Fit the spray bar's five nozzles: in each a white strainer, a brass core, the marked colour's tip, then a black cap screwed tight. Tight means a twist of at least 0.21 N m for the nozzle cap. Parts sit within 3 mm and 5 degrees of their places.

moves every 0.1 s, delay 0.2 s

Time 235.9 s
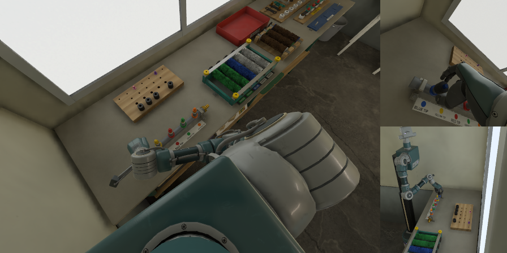C568 R449664283500600501426500567044t515518624i524577625m506577625r490541561l478540555e549628292 E466566

R499499499499447500500
R499499499499448500500r500500502
R499499499499450500500r500500502l501500502
R499499500499452500500
R499499500499453500500
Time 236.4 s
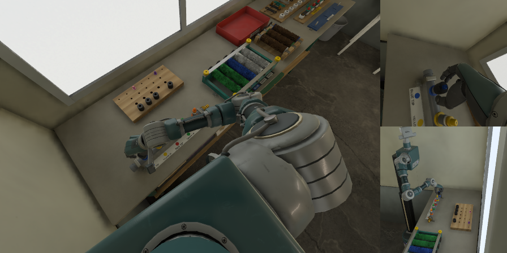C568 R449664282500600500405500470044t515518624i524577625m506577625r490541564l478539558e549607318 E466566

R499499499499453500500r500499501
R499500499500451500500
R499500498500449500500
R499499498499447499500
R499499498499447499500
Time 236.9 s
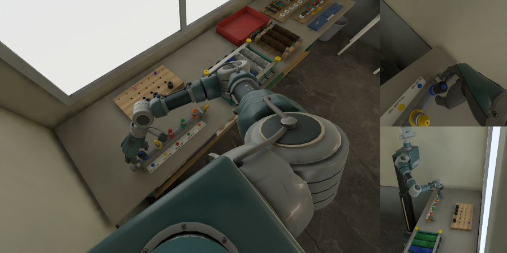C568 R450664283500600501454500411044t515518624i524577625m506577625r490540566l479539559e532596327 E466566

R500500498500447500500
R500500498501447500500
R500500498501446499500
R500500498501446499500e453489487
R500500499501447499500
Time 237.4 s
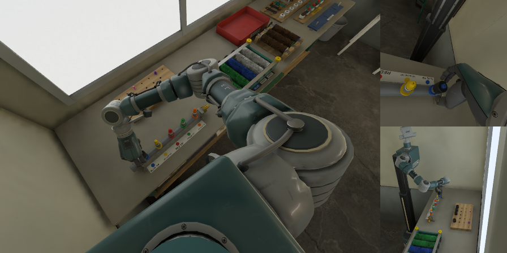C568 R450663283499600499556500417044t515518624i524577625m506577625r490540566l479539559e507593323 E466566

R500499499501447500500
R500500499501447500500e468487487
R500500499501448500500
R500500499501453500500
R500499498501461500500
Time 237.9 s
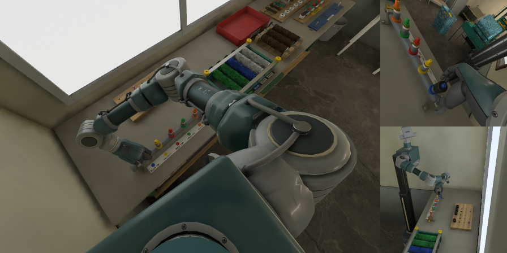C568 R450663283500600499600500491044t515518624i524577625m506577625r490540566l479539559e490587318 E466566

R500499499501474500500
hold
R501500499500498499500
R500500499
hold
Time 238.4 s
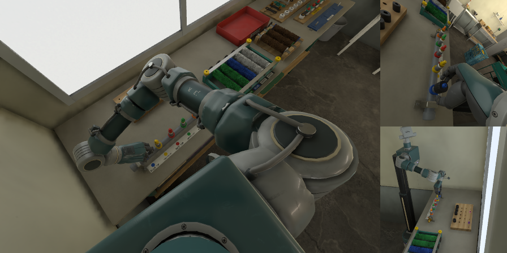C568 R450663284500600500592500539044t515518624i524577625m506577625r490540566l479539559e486584316 E466566

hold
Rt500505500i500495500m500495500
hold
Ri500495500m500495500
Rt500504500i500495500m500495500
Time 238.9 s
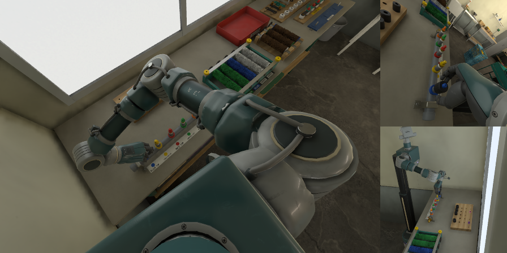C568 R450663284501600500592499539036t515521624i524572625m506573625r490540566l479539559e485584316 E466566

Ri500495500m500495500
Rt500504500i500495500m500495500
Rt500504500i500499500m500499500
Rt500504500i500501500
Rt500499500i500498500m500499500
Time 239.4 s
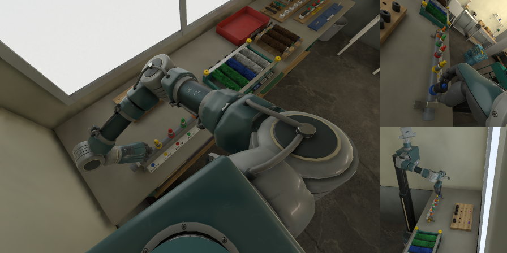C568 R450663284501600500592499539028t515526624i524568626m506568626r490540566l479539559e485584316 E466566

Rt501504499i499494499m500495499
Rt501509498i499491498m500492498r500500497l500500497
Rt501514497i499491498m500492497
R500500498500508501500r500500497l501500497
R499500498500523500500t501514496i499492498m500492497r500500497l501501498e506505502
R500500499500538500500l501501498
R500500498500548500500r500500497l500500498
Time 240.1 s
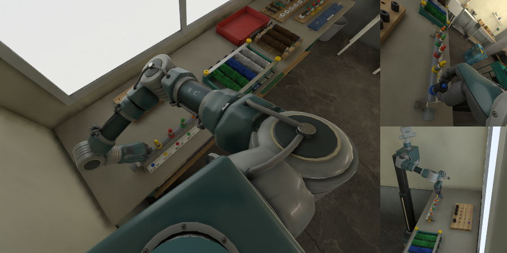C568 R450663284500600500595500531025t515528624i524567626m506567625r490540563l479539556e487585317 E466566

R500500498500553500500r500501497l500500498
R500500498500555500500e530512512
R500500498500555500500r500501497l500501498
R499500498500555500500
R499500498500555501500e545509514
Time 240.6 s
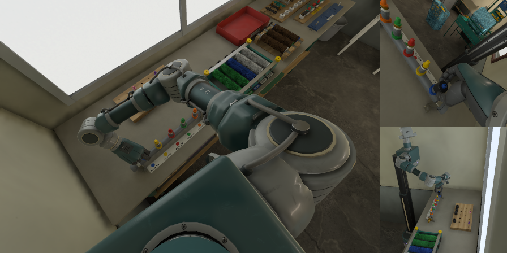C568 R450664283501600500576499435024t515527624i525567626m507567625r490541558l479540553e501592321 E466566

R499500499500554501500r500501499l500501499
R499499499500554500500
R499499499500553500500
R499500498500550501500m499493498r499501499l500500499e546503504
R499499498500545501500
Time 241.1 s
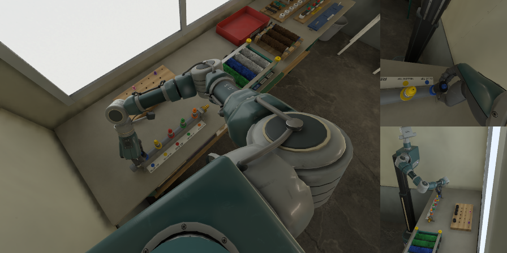C568 R450664283501600500487500401024t515527624i525567626m507566625r490542557l478542551e526597326 E466566

R499499498500541501500
R498499498500539501500
R499499499500537501500
R499499499499536500500
R499500498500536500500
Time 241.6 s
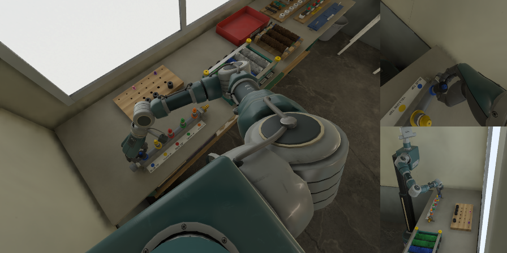C568 R450664283500600500422500437024t515526624i524566625m506565625r489543556l478542551e543599325 E466566

R499500498500537500500
R499500498500539500500
R499500499501540500500
R500500498501543500500
R500500498501548500500
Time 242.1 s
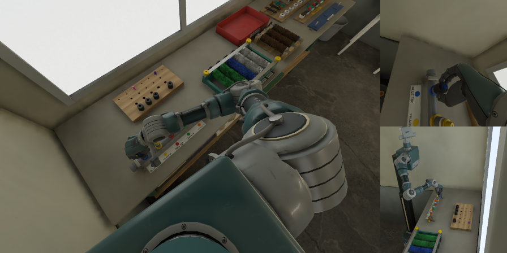C568 R449664283499600499400500501024t514526624i524565625m506565625r489543556l478542551e552613312 E466566

R500500498501551500500
R500501498501554499500e477534446
R500501498500550499500t503515496
R500501498500542499500
R501501498501528499500
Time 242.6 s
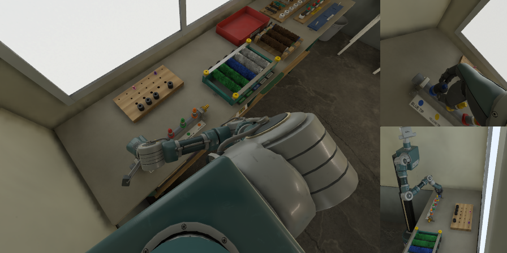C568 R449664283499600500439499580024t514527624i524566625m506566626r489543556l478542551e545631286 E466566

R501500498501513499500
hold
hold
R500500498500500499500
hold
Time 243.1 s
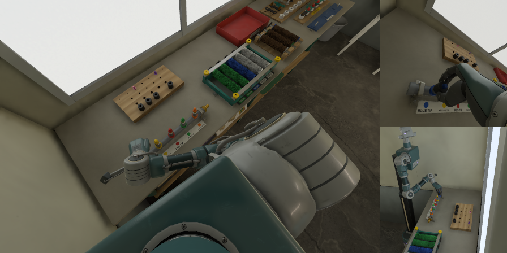C568 R449664283499600500461499592024t515527624i524566625m506566626r489543556l478542551e540634278 E466566

Rt501507499i499496499m500497499
R500500498500499500500t500499500i500499500m500499500
Ri500501500m500501500
R500501498500499499500t500498500i500502500m500502500
Rt500498500i500502500m500502500
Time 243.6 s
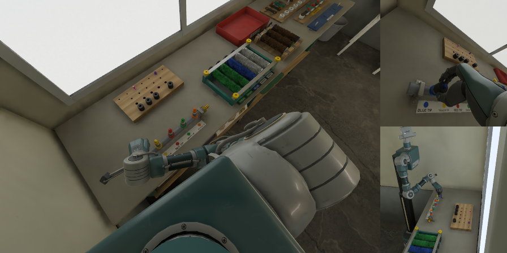C568 R449664283499600500461499592027t515525624i525567626m506567626r489543556l478542551e540634278 E466566

R500500498500499500500t500497500i500503500m500503500
R500500498500491500500t500492500i499509499m500509499r500500503l501499503
R500500499500478500500t500494500r500499504e515491525
R499499500500465500500t500495500i499505500r500498507l501498506
R499499500500454500500
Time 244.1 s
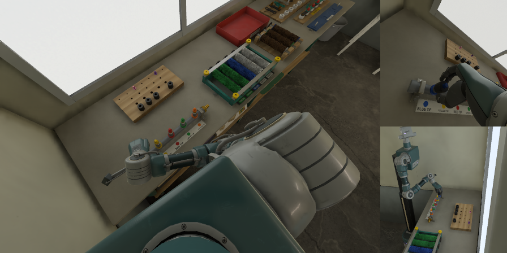C568 R450664283500600500447500585042t515519624i524575625m506575625r490542558l478541553e543633283 E466566

R500499500500449500500r500501504l500500503e525467554
R500499499500447501500m501500500r500500502l500500502
R499498499499447500500r500500502
R499498499499448500500
R498498499499450501500l501500501
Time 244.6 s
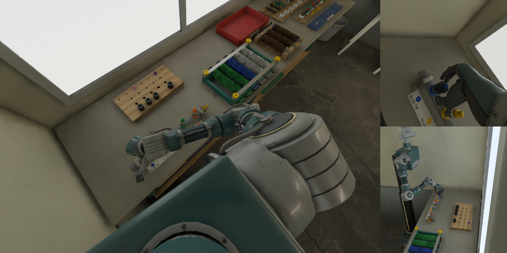C568 R449664283500600501401500510045t515517624i524577625m506577625r490541564l478539558e552616309 E466566

R498499499499452501500r500499501l501500501
R499499500499454500500
R499499500499454500500
R499499499500453500500
R498499498500450500500
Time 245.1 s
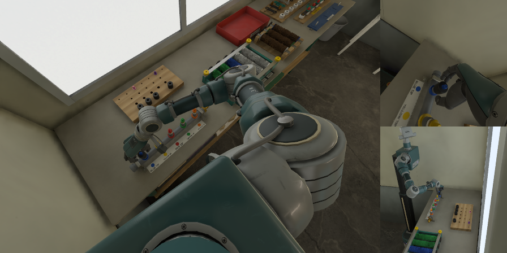C568 R450664283500600500428500430045t515517624i524577625m507577625r490540566l479539559e541596327 E466566

R499499498499448499500
R499499498499447499500
R499499498500447500500
R499500498500447500500
R500500498501447499500
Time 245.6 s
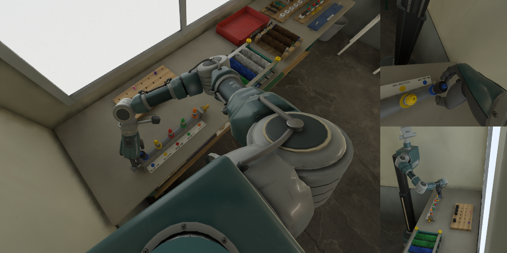C568 R450664283499600499524499403045t515517624i524577625m507577625r490540566l479539559e518593327 E466566

R500500498501447499500e454489487
R500500498501447500500
R500500499501447500500
R500500499501447500500e466488486
R500500499501447500500
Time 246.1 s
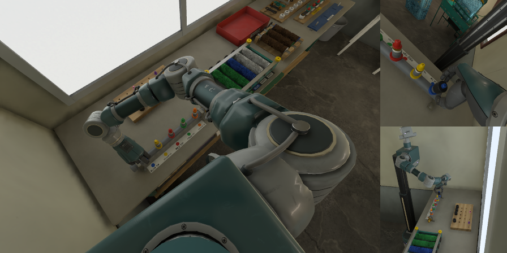C568 R450664283500600499594500465045t515517624i524577625m507577625r490540566l479539559e496589320 E466566

R500499499501451500500
R500499498501460500500
R500500499501472500500
R500500499500486499500
R500500499500496499500e500502499
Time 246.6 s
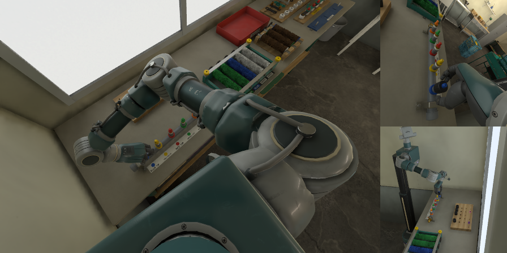C568 R450664284500600500594500535045t515517624i524577625m507577625r490540566l479539559e486583317 E466566

Re501503499
hold
hold
Rt500504500i500495500m500496500
Rt500505500
Ri500495500m500496500
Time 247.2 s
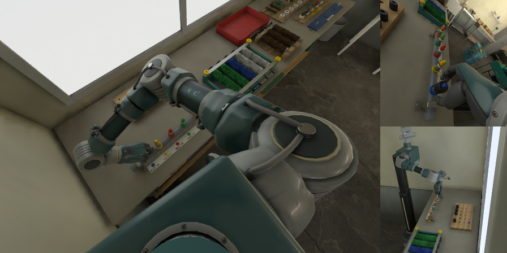C568 R450664284501600500593499536045t515517624i524576625m507577625r490540566l479539559e485584316 E466566

Rt500504500i500495500m500496500
Rt500503500i500495500m500496500
Rt500503500i500495500m500496500
Rt500504500i500500499m500496500
Rm500496500
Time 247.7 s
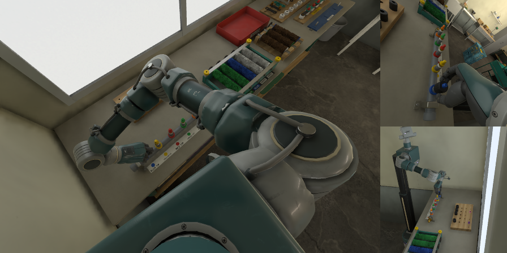C568 R450664284501600500593499536032t515523624i524569626m507570625r490540566l479539559e485584316 E466566

Rt500504500m500496500
Rt500501500i500501500m500501500
Rt500504499i500498500m499498499
Rt501509498i499495500m499495498r500500497l500500498
Rt501513497i499493499m499492498
Rt501510498i499495499m500493498r500500497l501500497
R500499499500506500500t501508498r500500497
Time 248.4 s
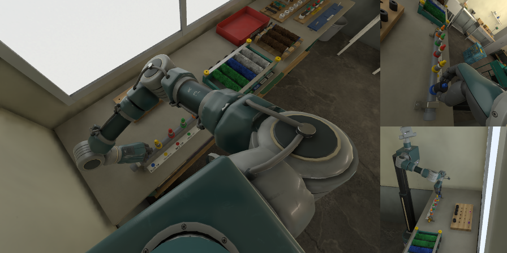C568 R450664284501600500593499536025t515528624i523568625m506567625r490540563l478539557e485584316 E466566

R500500499500520500500l501501498
R500500499500535500500r500500497l500500498
R500500499500546500500l500500498
R500500499500552500500r500501497l500500498
R500500498500554500500e530512512
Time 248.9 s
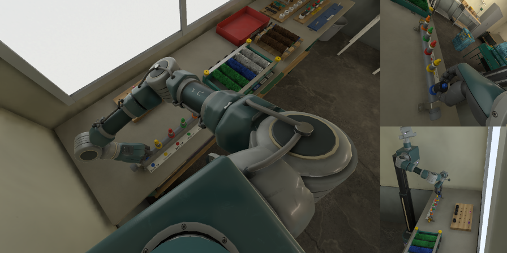C568 R450664284501600500600499491025t515528624i523568625m506567625r490540560l479540554e491588318 E466566

R500500498500555501500t500508498r500501498l500501498
R500499498500555501500
R500499498500555500500m500495498r500501498e544509514
R499500498500555500500
R499499499500554500500t500509498m500496499r500501499l500501499
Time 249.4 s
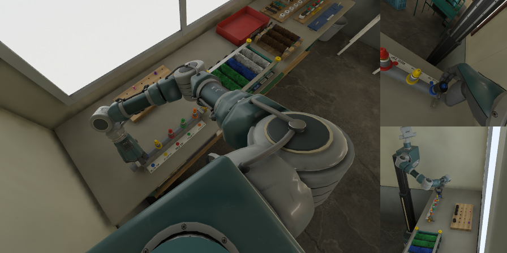C568 R450664283500600500546500411026t515527624i523568625m506567625r490541557l478541552e510594324 E466566

R499499499500552501500
R499499498500549501500r500502499e546503504
R499499498500546501500
R499499498499542500500
R499499498499538500500
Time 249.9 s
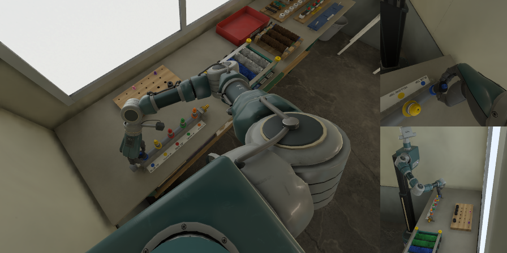C568 R450664283500600500456500410026t515527624i523568625m506567625r490543556l478542551e534597327 E466566

R499499498500536501500
R499499498500536501500
R499500498500536500500t500512497i500496499m500495498
R499500498500536500500t501514496i500496499m500494498
R499500498501538500500t501515496
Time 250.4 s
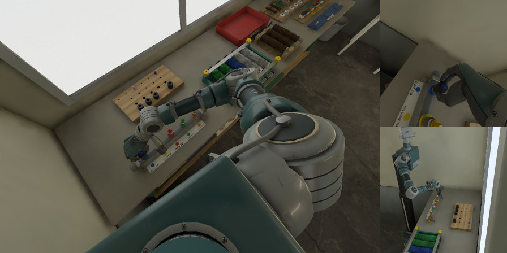C568 R449664283500600499407499464025t514526624i524567625m507566625r490543556l478542551e547603321 E466566

R499500498501540500500t502515496
R499500498500543500500i499496499
R499500498500547500500t503514496
R499501498501550499500e488536450
R500501498501553499500
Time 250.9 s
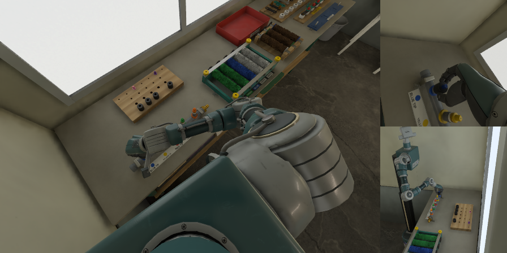C568 R449664283499600499405499532025t513527624i524567625m507566625r490543556l478542551e552621302 E466566

R500501498501551499500
R500501498500544499500e472522456
R500501498500532499500
R500500498500516499500
Rt504514497m499494498
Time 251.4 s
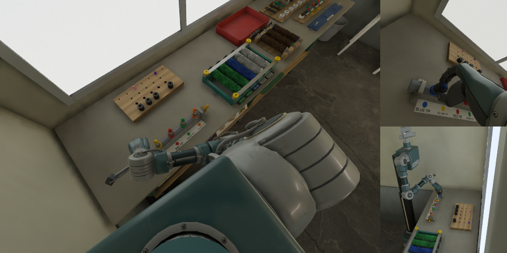C568 R449664283498600500458499591025t513527624i523567625m507566625r490543556l478542551e541634279 E466566

hold
hold
hold
Rt502510498i500497500m500496499
R499501498t502509498
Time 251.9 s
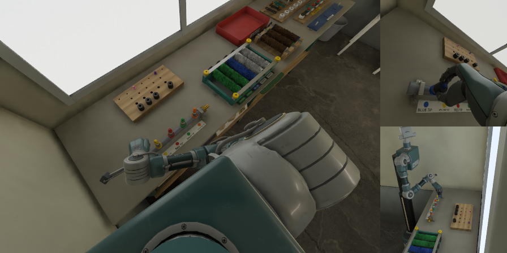C568 R449664283499600500461500592025t515527624i524568625m506567625r490543556l478542551e539634278 E466566

Rm500496498
Rt502510498i499496499m500495498
Rt502512497i499495499
R500501498t502513497m500494498
Rt502512497
Rt501505499i500498499m500498499
R500501498500499500500t500499500i500501500m500501500
Rt500498500m500501500
Rt500498500i500502500m500502500
Rt500497500i500502500m500502500
R499500499501498499500t500495500i500504500m500504500
R499500499501487500500t500492500i500507500m500507500r500499502l500499501
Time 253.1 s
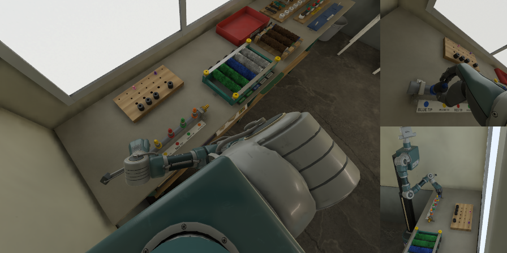C568 R449664283499600500460500592030t514525624i524570625m506569625r490543556l478542551e540634278 E466566

R500500500500474500500i500505500r500498506l501498505
R501499501500461500500r500498504l501499504e526480542
R500499500500452500500t501498500r500498507l501499506
R499499499500448500500
R499499499499447500500r500499505l500499504e513461556
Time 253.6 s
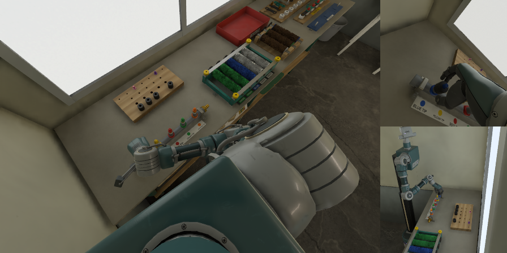C568 R449665283500600501419500559044t514517624i524576625m506576625r490541561l479540556e549627293 E466566

R499498499499447500500
R499498500499448500500
R498498499499451501500
R498499499499453501500
R499499500500454500500
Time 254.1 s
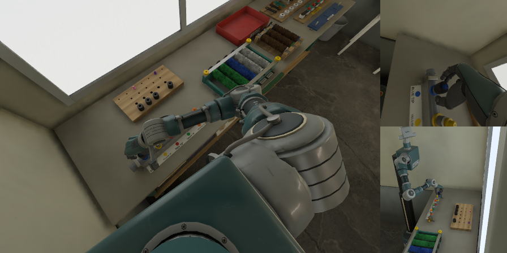C568 R449664283500600500408500461045t515517624i524576625m506576625r490540566l478539560e549606319 E466566

R499499500500454500500
R499499499499452500500
R499499498499449499500
R499499498500447499500
R499499497500447500500
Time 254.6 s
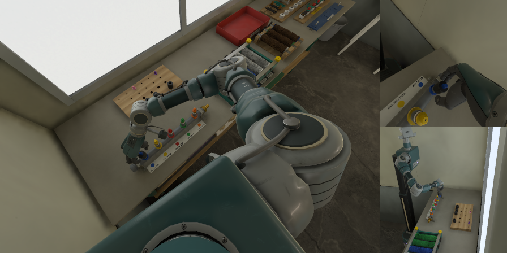C568 R450664283500600500472500404045t515517624i524576625m506576625r490540566l478539560e531594328 E466566

R499499497500447500500
R500500498500447499500
R500500499501446499500
R500500499501446500500e454489486
R500500498501447499500
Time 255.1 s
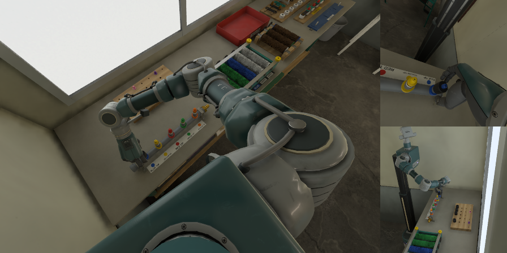C568 R450664283500600499556499417045t515517624i524576625m506576625r490540566l478539560e507592324 E466566

R500499499501447499500
R500499499501447500500e468487487
R500500499501448500500
R500500499501453500500
R500500498501462500500
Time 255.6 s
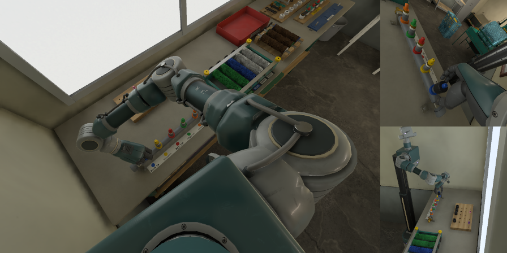C568 R450664284500600499600500500045t515517624i524576625m506576625r490540566l478539560e489586318 E466566

R500499498501476500500
R500499499500490500500e498501498
R500500500500498500500
hold
hold
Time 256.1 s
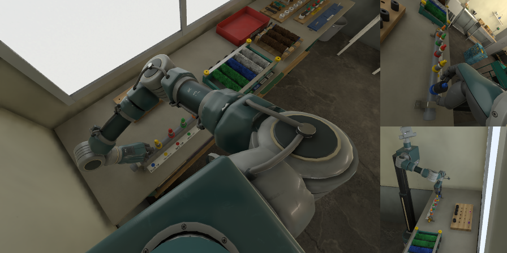C568 R450664284500600500593500537045t515517624i524576625m506576625r490540566l478539560e486584316 E466566

hold
Rt500503500i500497500m500497500
Rt500505500i500495500m500495500
hold
Rt500504500i500495500m500495500
Rt500504500i500495500m500495500
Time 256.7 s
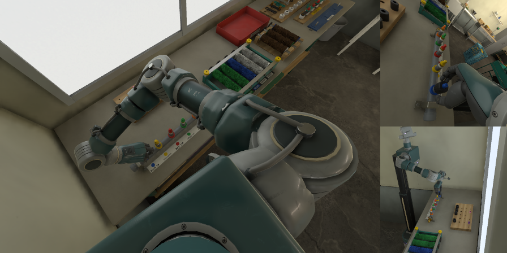C568 R450664284500600500593500537036t515521624i524572625m506572625r490540566l478539560e486584316 E466566

Ri500495500
Rt500504500i500495500m500495500
R500499498t500504500i500501500m500501500
Rt500504500i500501500m500501500
Rt500505499i499495499m500497499
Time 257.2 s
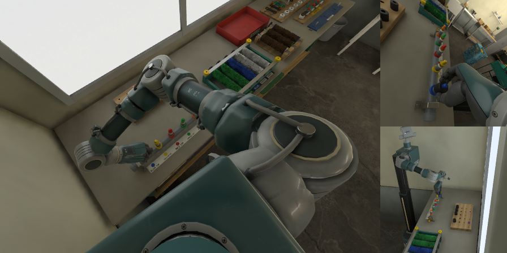C568 R450664284500600500593500537028t516525624i524568626m506568626r490540566l478539560e486584316 E466566

Rt500513496i499489497m500491497r500500498l501500498
Rt501522493i498484496m500486495r500500497
R500500498500503500500t502523492l501500497
R500500498500516500500i498485496r500500497l501500497
R499500498500531500500t503523493r500500497
R500500499500544500500t503523492l500500498
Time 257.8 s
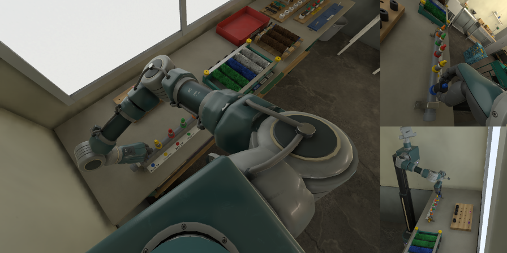C568 R450664284500600500596500528024t515528624i524567626m507567625r491540563l479539557e487585316 E466566

R500500499500551500500r500500497l500500498
R500500499500554500500e528512512
R500500498500554500500r500500497l500501498
R499500498500554500500
R500499498500554501500e543510513
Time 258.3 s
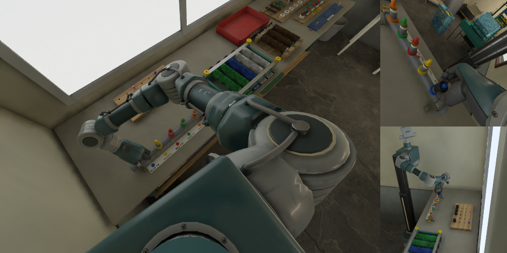C568 R450664283501600500581499442024t515528624i525566626m507566625r491540559l479539553e499592321 E466566

R500499499500554501500r499501499l500501499
R499500499500554501500
R499499499500553500500e550506508
R499499499500552500500r500502499l500501499
R499499498500548501500
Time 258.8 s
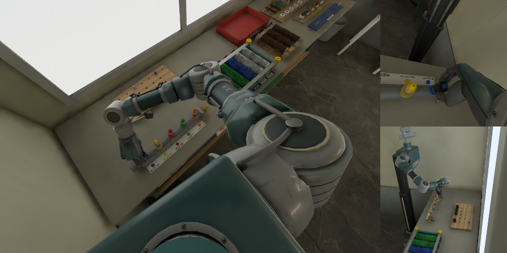C568 R450665283500600500495500400024t516527624i525566626m507566625r490540557l478541552e524597326 E466566

R499499498500543501500
R499499498500539501500
R499499498500537501500
R499499498499536500500
R500499498499535500500
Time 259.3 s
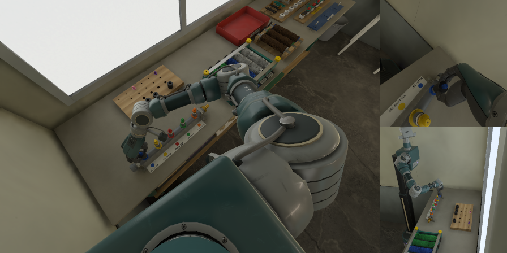C568 R450665283500600500426500433024t516527624i525566626m507565625r490542556l478542551e542600324 E466566

R500499498500535500500
R500499498501534500500
R500499498501531500500
R499499499501528500500
R499499499500527500500t507525492r500501499
